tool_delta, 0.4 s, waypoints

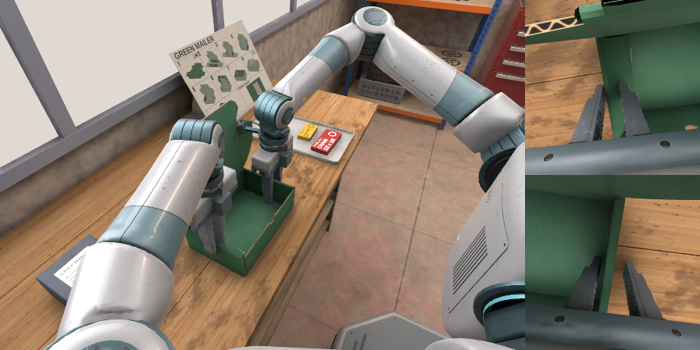R 23 592 586, -1 100 -1, 51 1 86, 34. L -103 535 389, -1 100 1, 51 0 86, 22. Base. Camera 606, 0 66 75, 100 0 0

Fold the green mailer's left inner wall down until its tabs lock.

R500501506499500500500 L494498516501523500499 B500500500
